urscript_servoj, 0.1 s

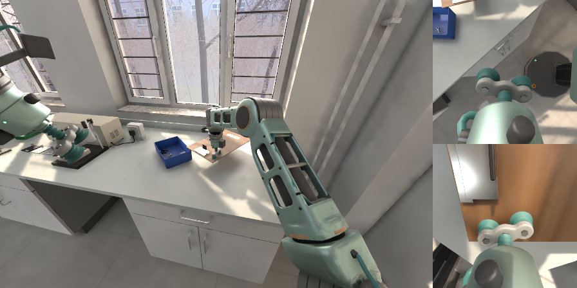R joints 127 14 2 64 26 -63 121, 654 -398 101, -5 -1 -100, 44 -90 -1, 0. L joints 152 23 75 90 57 -58 82, 443 30 417, 11 -48 -87, -97 15 -20, 40. Torso joints 551. Camera 125 -49 555, 71 -47 -52, -55 -83 0
servoj([2.2247, 0.2473, 0.0390, 1.1157, 0.4470, -1.1018, 2.1171]) # right
rq_move(255) # right
servoj([2.6603, 0.4008, 1.3049, 1.5690, 0.9924, -1.0206, 1.4374]) # left
rq_move(0) # left
set_torso([0.551])

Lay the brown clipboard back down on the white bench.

servoj([2.2108, 0.2963, 0.0678, 1.1046, 0.4718, -1.0458, 2.2249]) # right
servoj([2.6617, 0.4005, 1.3037, 1.5672, 0.9932, -1.0226, 1.4358]) # left
